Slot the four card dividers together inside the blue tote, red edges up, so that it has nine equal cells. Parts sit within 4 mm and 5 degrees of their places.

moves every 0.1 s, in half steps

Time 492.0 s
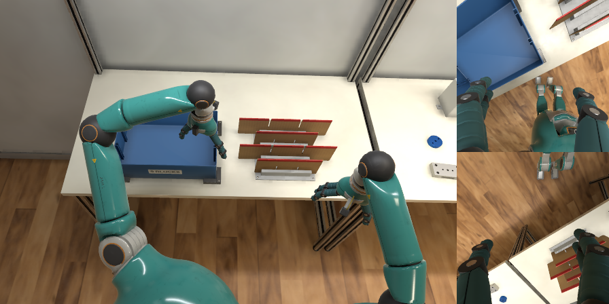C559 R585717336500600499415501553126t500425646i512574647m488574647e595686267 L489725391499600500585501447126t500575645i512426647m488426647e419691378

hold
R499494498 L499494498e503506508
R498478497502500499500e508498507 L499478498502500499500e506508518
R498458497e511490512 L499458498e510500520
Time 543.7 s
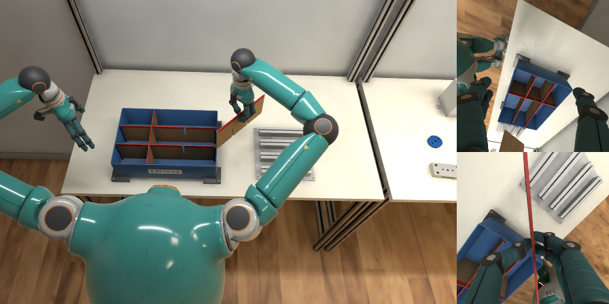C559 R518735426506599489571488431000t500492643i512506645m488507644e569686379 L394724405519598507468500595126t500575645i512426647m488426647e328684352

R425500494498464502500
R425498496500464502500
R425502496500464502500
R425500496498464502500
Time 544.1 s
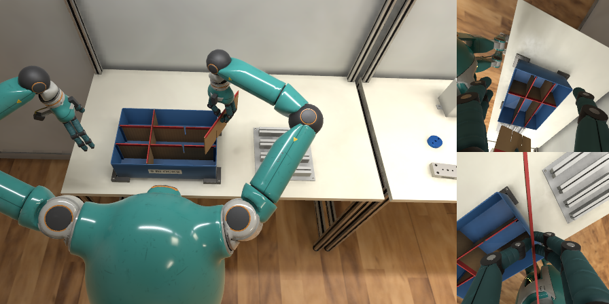C559 R502735425508599491588489453000t500492643i512506645m488507644e560686387 L394723405519598507468500595126t500575645i512426647m488426647e328684352

R425500496498464502500
R425500496500464502500
R425500496500464502500
R425500496498464502500e439496527
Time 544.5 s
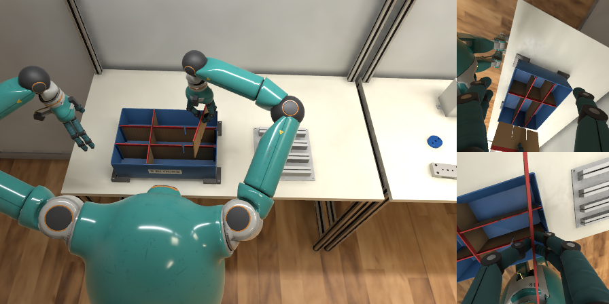C559 R485735424509599492597490479000t500492643i512506645m488507644e548686394 L394723405519598507468500595126t500575645i512426647m488426647e328684352

R429502496498466500500e442494520
R439504496500472500500
R447508498500480502500
R454512499
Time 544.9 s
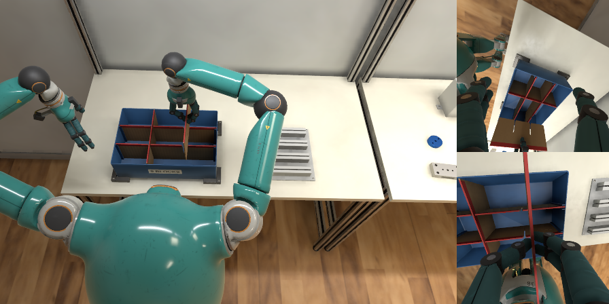C559 R472736423509599493599490497000t500492643i512506645m488507644e536686398 L394724405519598507468500595126t500575645i512426647m488426647e328684352

R468512497
R486508500
R498504500
hold
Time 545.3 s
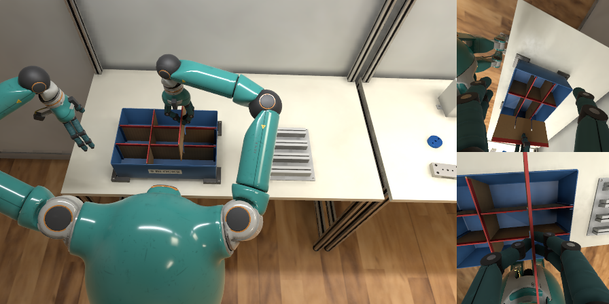C559 R469737423509599494600491497000t500492643i512506645m488507644e533687399 L394723405519598507468500595126t500575645i512426647m488426647e328684352

hold
hold
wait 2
R500508500
R498516500
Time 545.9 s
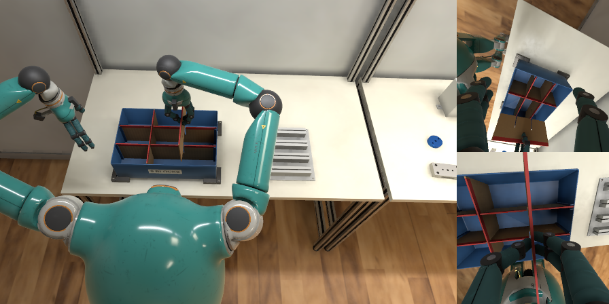C559 R469739423509599494600491497000t500492643i512506645m488507644e533687399 L394723405519598507468500595126t500575645i512426647m488426647e328684352

R498520500498500500500
R498518500
R500516502502500502500
R500512504506500501500
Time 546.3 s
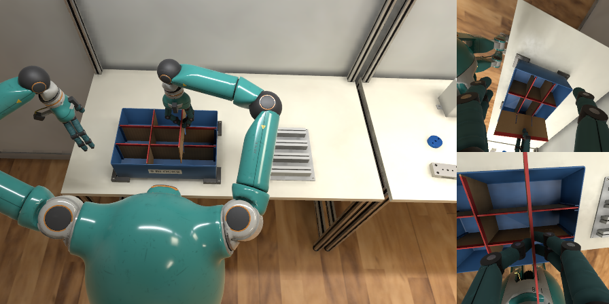C559 R469742423508599494600491497000t500492643i512506645m488507644e533689400 L394723405519598507468500595126t500575645i512426647m488426647e328684352

R500510500506500499500
R500512496506500499500
R499516494
R502518496504500500500
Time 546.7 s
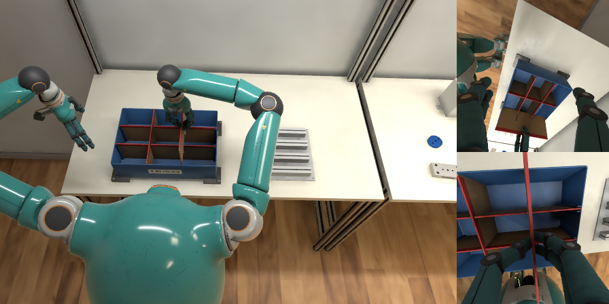C559 R469745423509600498600491497000t500492643i512506645m488507644e534690400 L394723405519598507468500595126t500575645i512426647m488426647e328684352

R500524498
R500530498
R500534500
R500536500
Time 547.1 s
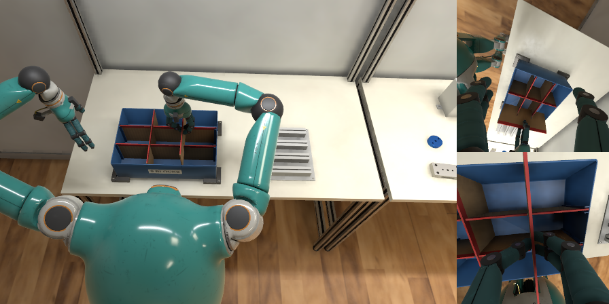C559 R469752422509600499600491497000t500492643i512506645m488507644e535693401 L394723405519598507468500595126t500575645i512426647m488426647e328684352

R500538500
R500538500
R500538500
R500538500
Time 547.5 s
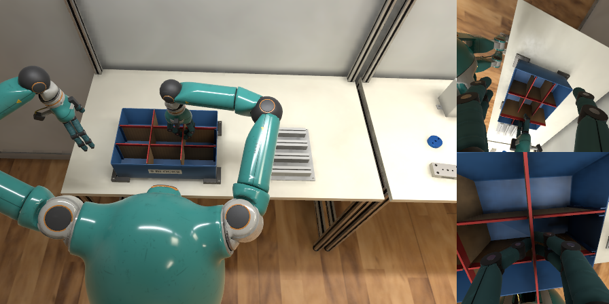C559 R469760422509600499600491497000t500492643i512506645m488507644e535697402 L394723405519598507468500595126t500575645i512426647m488426647e328684352

R500536500
R500532500
R500524500e500506502
R500518500
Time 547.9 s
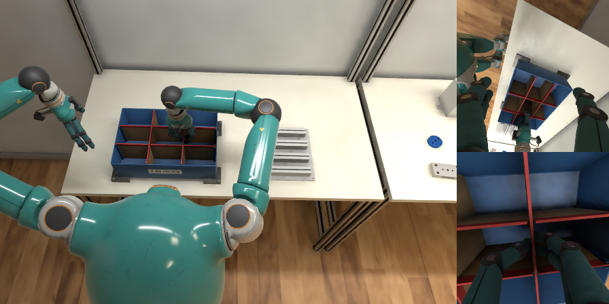C559 R469767422509600499600491497000t500492643i512506645m488507644e535700403 L394724405519598507468500595126t500575645i512426647m488426647e328684352

R500510500
hold
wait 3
R500502500t500509496i500490496m500492497
R500500500t500499500i500499500m500499500
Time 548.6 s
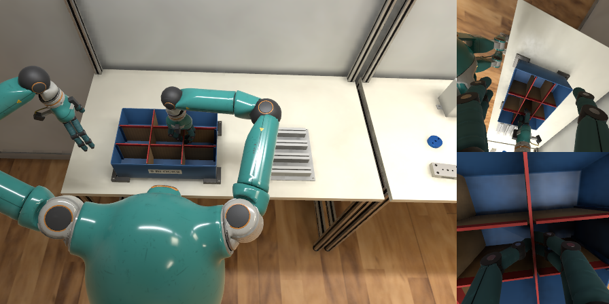C559 R469767422509600499600491497000t500492643i512506646m488507645e535700403 L394723405519598507468500595126t500575645i512426647m488426647e328684352

Rt500499500i500501500m500501500
R500498500t500498500i500503500m500503500
R500480500t500497500i500504500m500504500
R500454500t500501500i500500499m500500499
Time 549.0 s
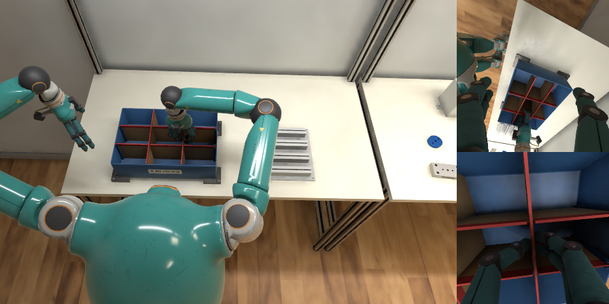C559 R469766422509600499600491497003t500489644i512509646m488509645e535700403 L394724405519598507468500595126t500575645i512426647m488426647e328684352

R502426500t500492500i500510500m500508500
R506410497t500483501i500519500m500517501
R523410486t500476501i500523501m500524502
R543418473i500519501
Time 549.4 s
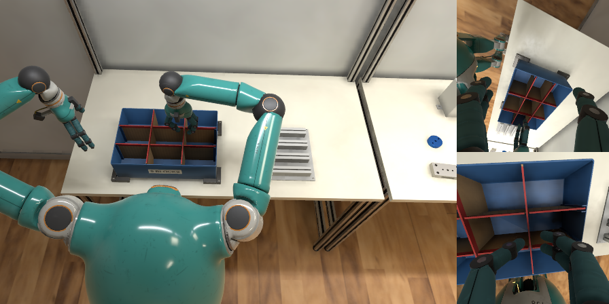C559 R471748421509600499600491497032t500474645i512524646m488523646e537691400 L394723405520598507468500595126t500575645i512426647m488426647e328684352

R560428463m500512501
R566440461i500506500e562466461
R555456468
R538470478
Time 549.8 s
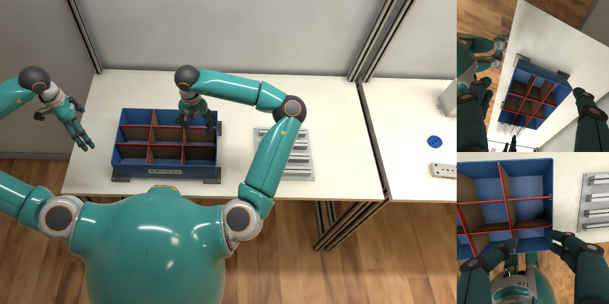C559 R484734414508600499600492497054t500464645i512535647m488535647e550684392 L394723405520598507468500595126t500575645i512426647m488426647e328684352

R519486488
hold
hold
Rt500499501
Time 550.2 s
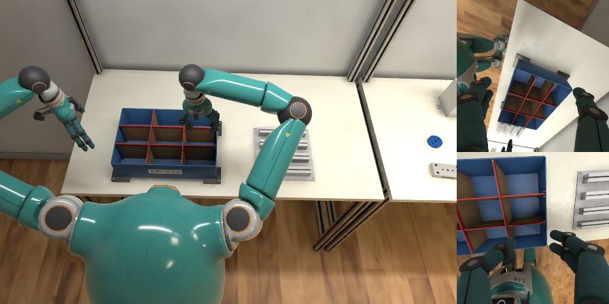C559 R486732412509600499600491497054t500464645i512535647m488535647e552683391 L394723405520598507468500595126t500575645i512426647m488426647e328684352

hold
hold
hold
hold
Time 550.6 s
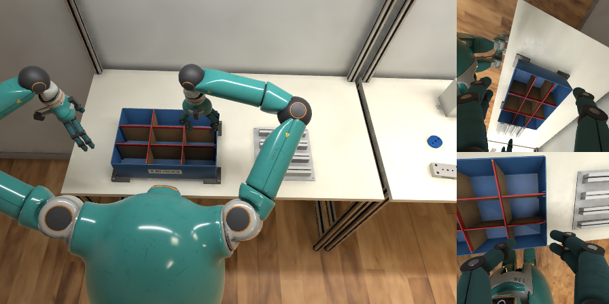C559 R486732412509600499600491497055t500463646i512535647m488535647e552683391 L394723405519598507468500595126t500575645i512426647m488426647e328684352

hold
hold
hold
hold
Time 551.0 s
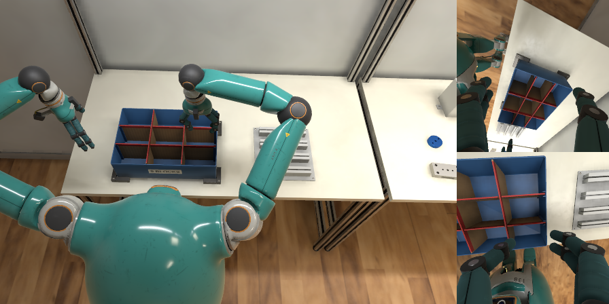C559 R486732412509600499600491497055t500463646i512535647m488535647e552683391 L394723405519598507468500595126t500575645i512426647m488426647e328684352

done
